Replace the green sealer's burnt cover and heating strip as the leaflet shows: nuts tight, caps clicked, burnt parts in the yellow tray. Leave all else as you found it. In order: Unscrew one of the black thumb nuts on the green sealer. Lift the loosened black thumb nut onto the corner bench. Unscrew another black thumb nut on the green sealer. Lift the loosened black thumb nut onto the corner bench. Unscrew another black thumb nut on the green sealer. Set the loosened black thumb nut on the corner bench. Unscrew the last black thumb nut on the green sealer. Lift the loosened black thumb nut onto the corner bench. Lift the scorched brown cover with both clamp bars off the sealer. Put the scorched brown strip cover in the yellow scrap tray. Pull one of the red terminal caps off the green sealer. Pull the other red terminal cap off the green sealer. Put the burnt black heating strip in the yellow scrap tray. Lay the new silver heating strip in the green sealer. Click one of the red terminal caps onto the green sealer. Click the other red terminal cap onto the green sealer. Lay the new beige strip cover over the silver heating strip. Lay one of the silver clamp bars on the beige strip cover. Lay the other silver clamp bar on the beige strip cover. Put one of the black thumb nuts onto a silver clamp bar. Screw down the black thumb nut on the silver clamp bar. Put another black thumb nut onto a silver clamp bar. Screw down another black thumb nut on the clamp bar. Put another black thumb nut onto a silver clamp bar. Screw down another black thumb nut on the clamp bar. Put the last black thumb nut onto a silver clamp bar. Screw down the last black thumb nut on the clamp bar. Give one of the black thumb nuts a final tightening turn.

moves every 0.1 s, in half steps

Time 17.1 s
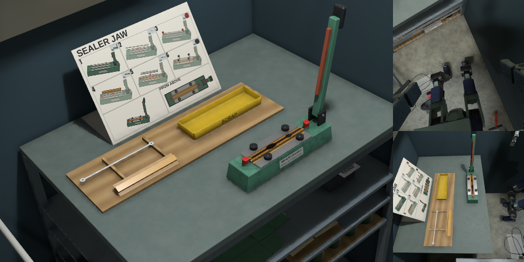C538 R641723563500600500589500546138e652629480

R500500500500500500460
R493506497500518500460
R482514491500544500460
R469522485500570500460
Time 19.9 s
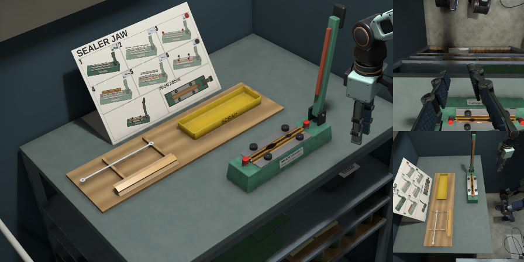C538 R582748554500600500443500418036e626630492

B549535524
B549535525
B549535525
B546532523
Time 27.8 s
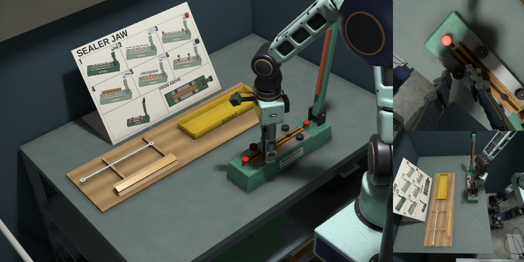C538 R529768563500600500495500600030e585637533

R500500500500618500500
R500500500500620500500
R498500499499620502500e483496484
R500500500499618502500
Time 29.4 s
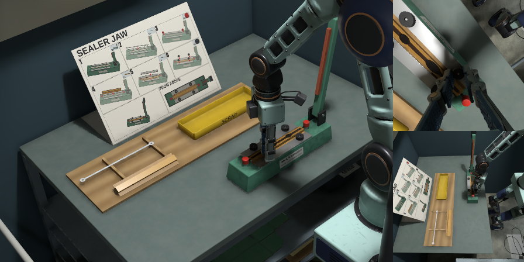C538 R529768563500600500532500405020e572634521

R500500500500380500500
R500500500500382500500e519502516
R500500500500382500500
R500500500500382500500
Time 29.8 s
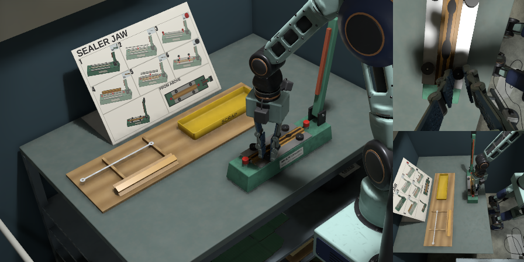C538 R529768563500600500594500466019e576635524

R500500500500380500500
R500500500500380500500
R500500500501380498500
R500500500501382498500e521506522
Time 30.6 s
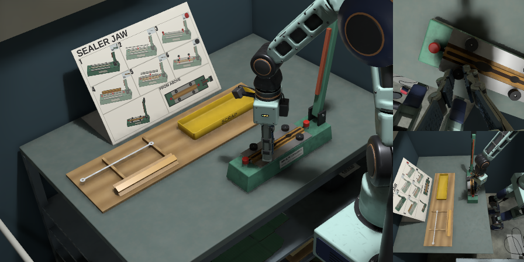C538 R529768563500600500512500599019e584637532

R500500500501382498500e528512531
R500500500500380500500
R500500500500380500500
R500500500500382500500
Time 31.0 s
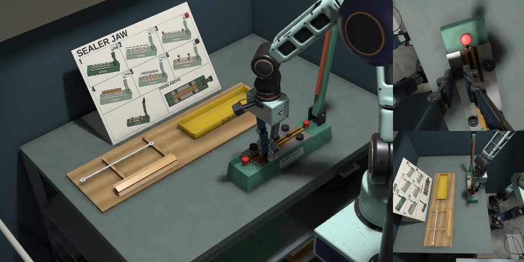C538 R529768563500600500429500571019e590640538

R500500500500382500500e539528542
R500500500500382500500
R500500500498390499500
R500500500498432499500
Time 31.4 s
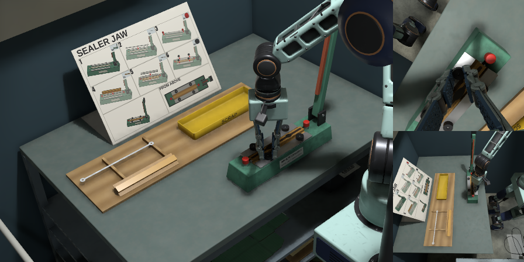C538 R529768563500600500400500491019e598646547

R500500500500476500500
hold
hold
R500500500500550500510
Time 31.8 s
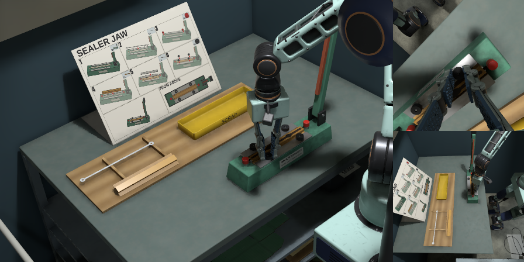C538 R529768563500600500402500480019e599647548

R500500500500600500500
R501500498500618500500
R501498498500620500500
R500498500500620500500e468478463
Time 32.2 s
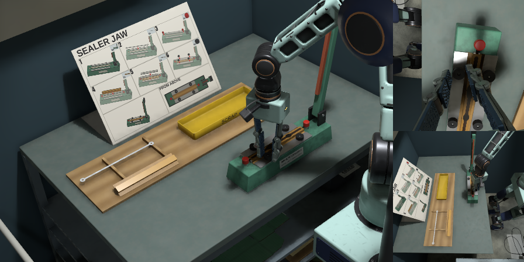C538 R529768563500600500419500558030e592641540

R499500502500618500500
R500500500500616500500
R500498500500618500500
R500500500500618500500
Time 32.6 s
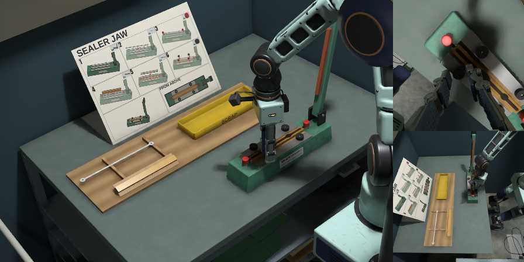C538 R529768563500600500495500600030e585637533

R500500500499618502500
R500500500500620500500e482492480
R500500500500618500500
R500500500500618500500
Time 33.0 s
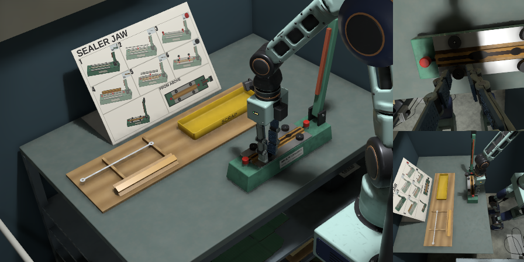C538 R529768563500600500575500566030e580636528

R500498500500616500500
R500500500500620500500
R500500500500618500500
R500500500500618500500
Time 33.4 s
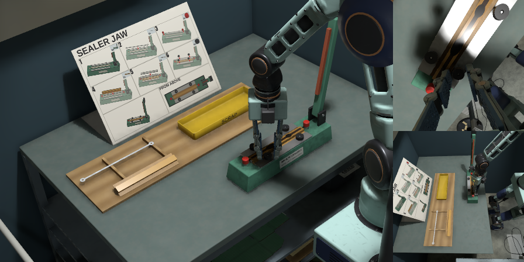C538 R529768563500600500599500484030e576635524

R500500500500620500500
R500500500502620501500e491498490
R500500500502618501500
R500500500500618500500
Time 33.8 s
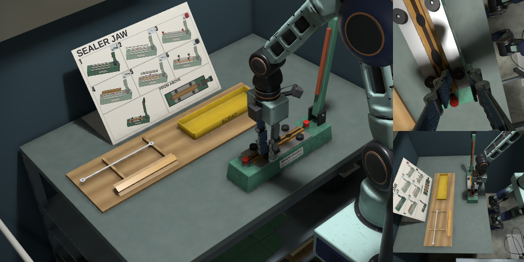C538 R529768563500600500558500418030e573634522

R498500499499618502500
R500500500499618502500
R501500498500602500482
R500500500501518498500
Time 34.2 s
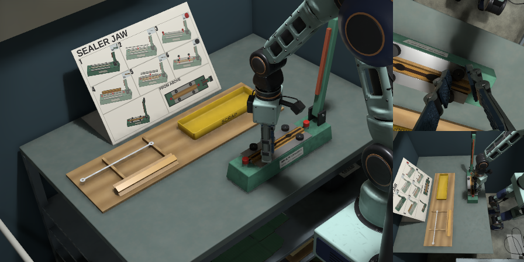C538 R529768563500600500467500406029e570634519

R500500500501430498500
R500500500500388500500
R500498500500380500500
R500498500500380500500e519500516
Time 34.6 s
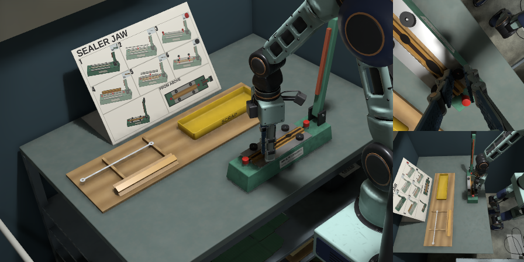C538 R529768563500600500533500406021e572634521

R500498500500382500500
R500498500500382500500
R500498500500380500500
R500498500500380500500
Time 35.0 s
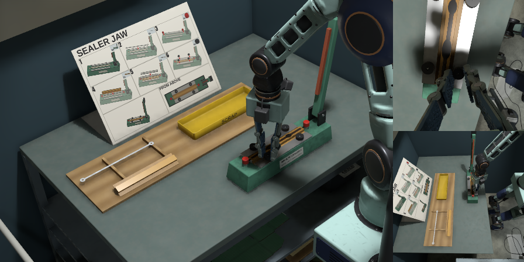C538 R529768563500600500594500467021e576634524

R500498500501382498500
R500498500501380498500
R500498500501382498500e520506519
R500498500501382498500
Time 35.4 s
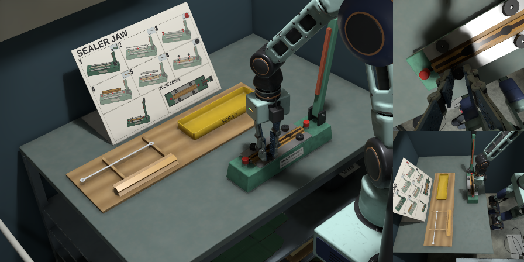C538 R529768563500600500590500543021e579635527

R500498500501382498500
R500498500501380498500
R500498500501382498500
R500498500500382500500e526510526
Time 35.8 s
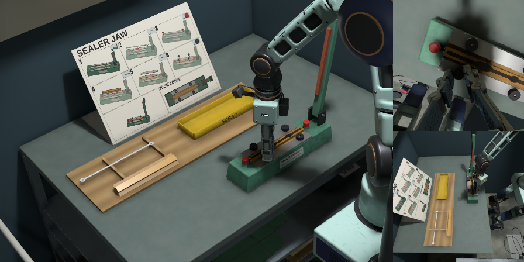C538 R529768563500600500511500599021e584637531

R500498500500382500500
R500500500500380500500
R500500500500380500500e536518534
R500500500500380500500
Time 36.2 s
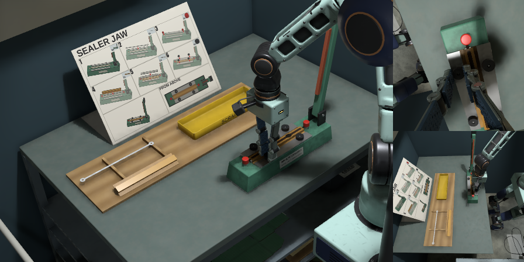C538 R529768563500600500429500571021e590640538

R500500500500384500500
R500500500500382500500e539530542
R500500500500390500500
R500500500500428500500
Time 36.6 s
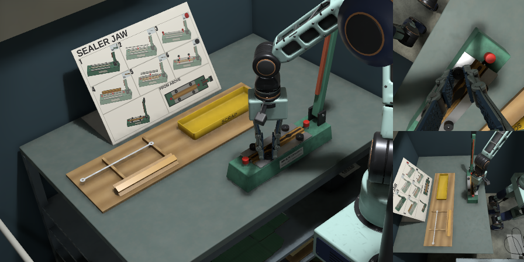C538 R529768563500600500400500492021e598646546

hold
hold
hold
R500500500500550500510
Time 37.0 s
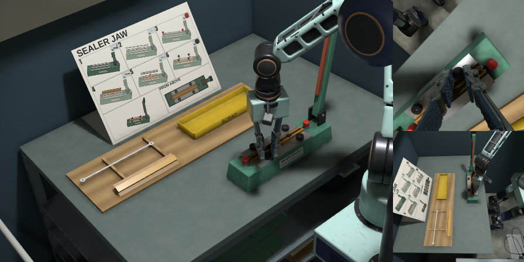C538 R529768563500600500402500481021e599647547

R500500500500600500509
R501500498500618500500
R501498498500618500500
R500498500499620502500
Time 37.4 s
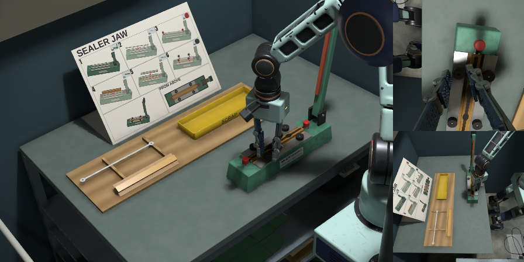C538 R529768563500600500412500548030e591641539

R498498499499620502500e473484470
R500500500500618500500
R500500500500618500500
R500500500500618500500
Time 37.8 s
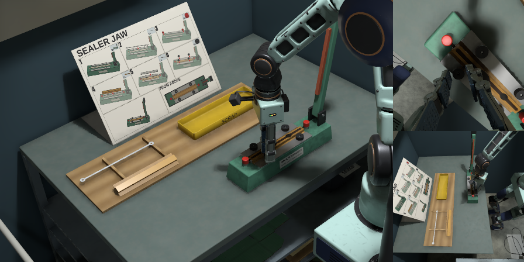C538 R529768563500600500494500600030e585637532

R500500500500620500500
R500500500500620500500
R500500500499618502500
R500498500499618502500
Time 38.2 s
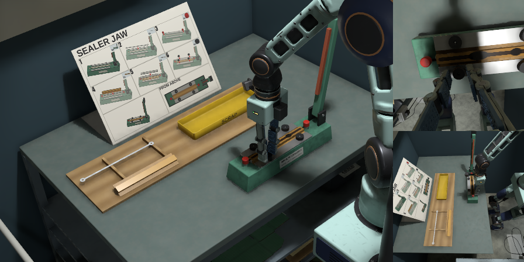C538 R529768563500600500574500567030e579635527

R500500500500620500500e486496488
R500500500500620500500
R500500500500618500500
R500500500500618500500
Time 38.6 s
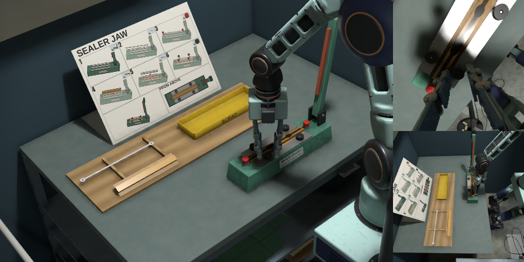C538 R529768563500600500599500483030e576635524

R500500500500618500500
R500500500499618502500
R500498500500620500500
R500500500500618500500
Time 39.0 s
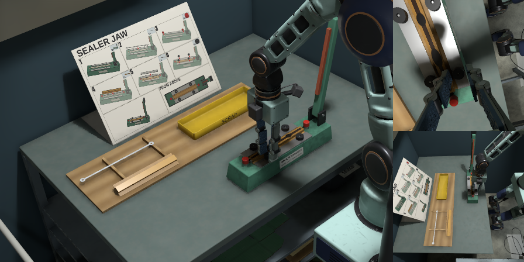C538 R529768563500600500549500413030e573634521

R500500500502620501500e493498491
R500500500500620500500
R500500500500602500482
R500500500500520500500
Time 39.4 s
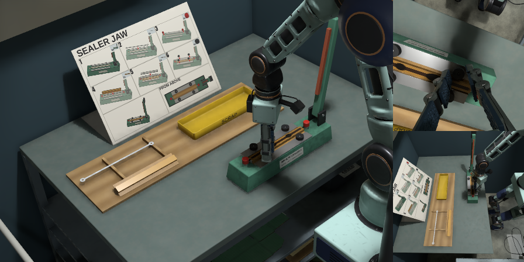C538 R529768563500600500466500406028e570634519

R500500500500430500500
R500500500500388500500
R500500500500380500500
R500500500500380500500
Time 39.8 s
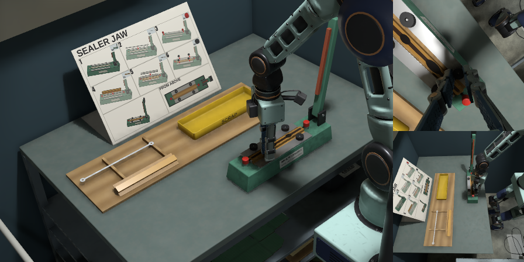C538 R529768563500600500522500402020e572634521

R500500500501380498490
R500500500501382498500e518502514
R500500500500382500500
R500500500500380500500
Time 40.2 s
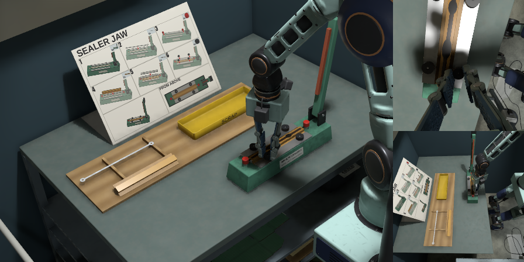C538 R529768563500600500595500468019e576635524

R500500500500382500500
R500500500500382500500
R500500500501382498500
R500500500501382498500e520506521
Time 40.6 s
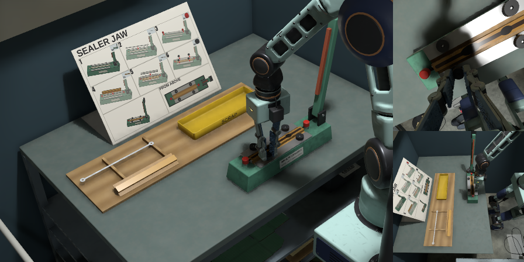C538 R529768563500600500584500554019e579635526

R500500500501384498500
R500500500501382498500
R500500500501380498500
R500500500501380498500
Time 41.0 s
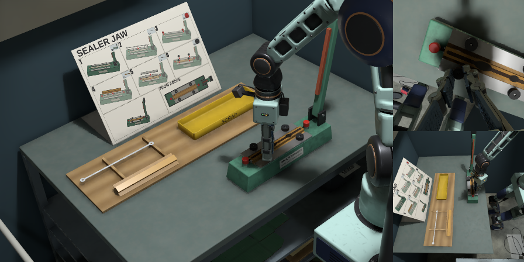C538 R529767563500600500523500597019e584637531

R500500500500380500500e529512529
R500500500500382500500
R500500500500380500500
R500500500500382500500e535522536
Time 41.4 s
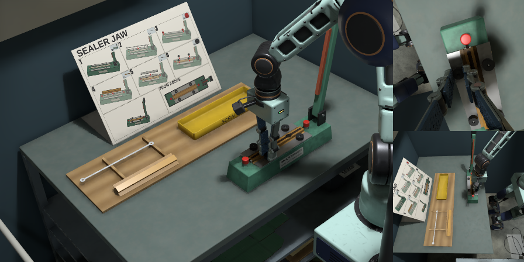C538 R529767563500600500430500571019e590640537

R500500500500380500500
R500500500500380500500
R500500500500390500500
R500500500500434500500
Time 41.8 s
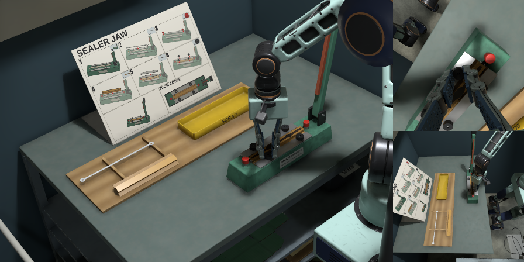C538 R529767563500600500400500491019e598645546

R500500500500476500500
hold
hold
hold
R500496500
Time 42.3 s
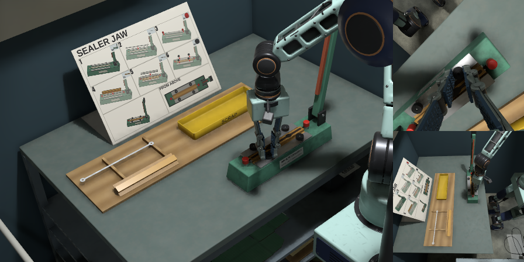C538 R529767563500600500402500481019e599646547

R500490500e507500499
R500488500
R500490500
R500492500
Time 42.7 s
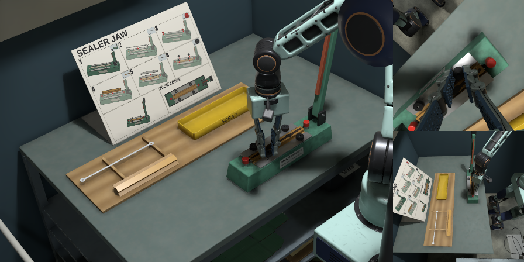C538 R529765563500600500402500481019e600646546

hold
hold
R499498502500504500500
R497488507500524500500
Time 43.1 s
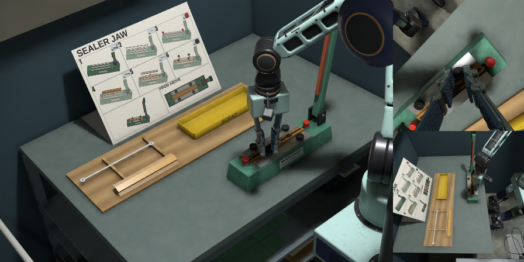C538 R529764564500600500402500482019e600646545

R494478515500550500500
R491480527500576500500
R489490532500596500500
R488496536500606500500
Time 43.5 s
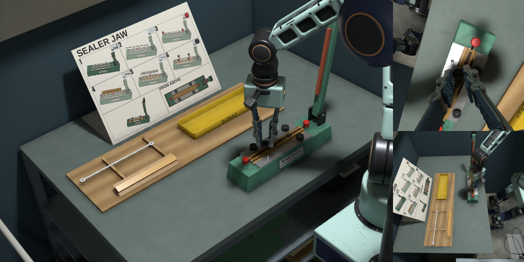C538 R527761569500600499406500535019e595642541

R489494539502610501500
R489494539502608501500e470496494
R489494537502608501500e472500499
R489496537500606500500
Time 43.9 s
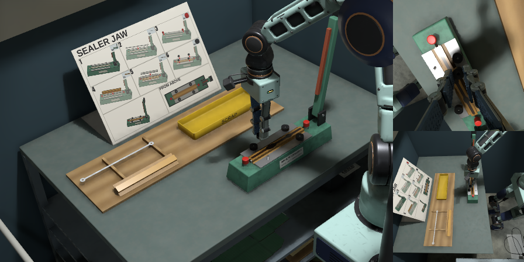C538 R525760577500600500462500593019e588641540

R488496536502608501500
R488496536502610501500
R489498537502610501500
R490512535499604502500
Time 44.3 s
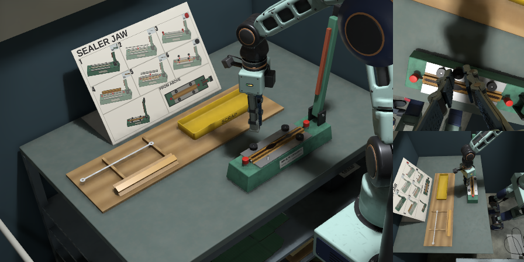C538 R522759585500600500542500591019e581641540

R489534532499596502500
R493568523502564501500
R496592509503528499500e476536544
R499586502e483534541
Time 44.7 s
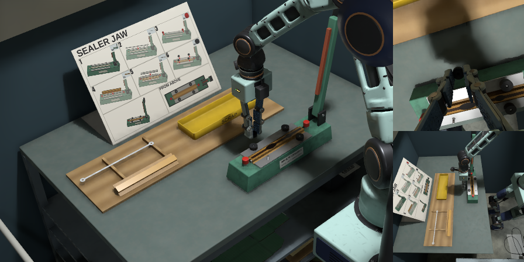C538 R521772590501600500580500560019e574647547

R500564500e486526529
R501540498e491516518
R501526498e494510510
R500514500e496506505
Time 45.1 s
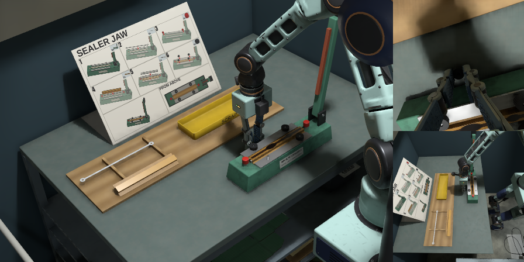C538 R521783590500600500580499560019e572652552

R500506500499502502517e497502501
hold
R500500500500500500500
hold
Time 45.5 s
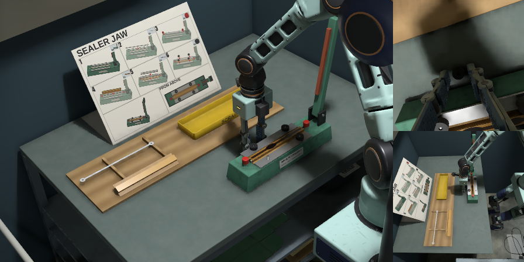C538 R521783590500600500580500560036e571652552

hold
hold
R500488500
R500474500
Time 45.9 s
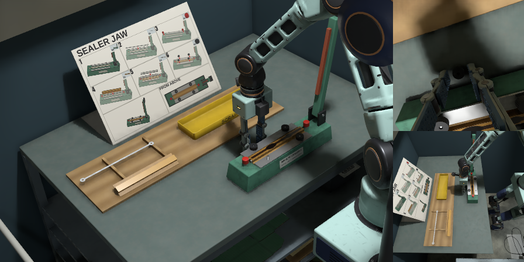C538 R521782590500600500580500560036e571652551

R500448500
R500424500500502500500
R502402496500518500500
R501398492498538499500
